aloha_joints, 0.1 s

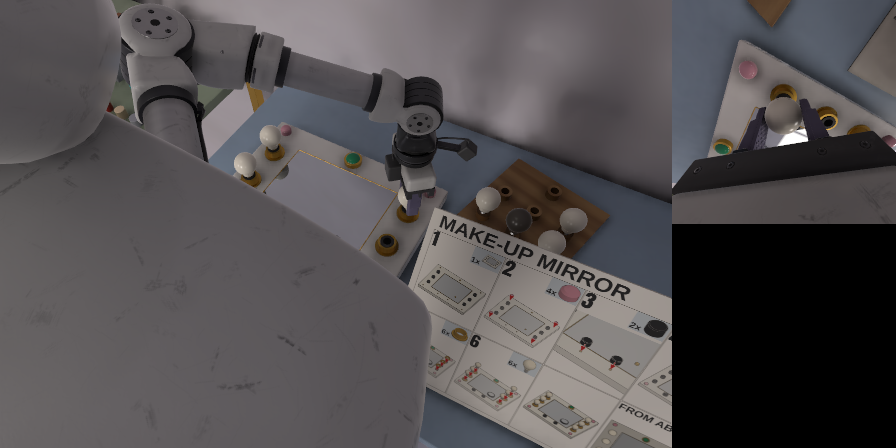R joints -56 102 105 121 87 71 -14, 652 -17 85, 0 0 -100, -76 -65 0, 43. Torso joints 676. Base. Camera 164 -209 787, 44 33 -83, 53 -85 -6
[-0.971, 1.781, 1.830, 2.117, 1.523, 1.241, -0.253, 0.39, 0.676, 0.000, 0.000, 0.000]

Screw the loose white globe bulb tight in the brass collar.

[-0.968, 1.769, 1.820, 2.114, 1.526, 1.254, 0.252, 0.36, 0.675, 0.000, 0.000, 0.000]
